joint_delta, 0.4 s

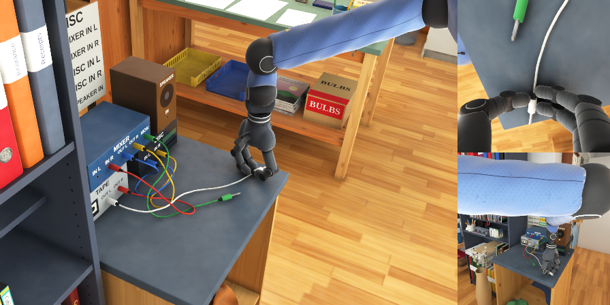R joints 91 58 -111 94 -71 -2 146, 735 -496 5, -2 -2 -100, 94 -34 -1, 8, tips 0 -18 159, 15 11 160, -15 15 160. Torso joints 720. Base. Camera 370 527 873, 32 -74 -60, -89 -44 7

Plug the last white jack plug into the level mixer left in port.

R500500500500500500500498t500499500i500492500m500501501 B500500500
